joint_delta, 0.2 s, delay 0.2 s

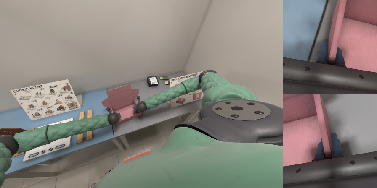R joints 51 56 -100 121 12 -67 93, 575 -245 23, 53 -4 -85, -7 -100 1, 10. L joints 59 28 -107 113 19 -76 99, 583 -15 20, 50 -4 -86, -7 -100 0, 9. Torso joints 925. Base. Head -29 50. Camera 122 -41 830, 56 -31 -77, -49 -87 0

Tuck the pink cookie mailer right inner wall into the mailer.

R488493498484472513512497 L492500491490456508512497 T497
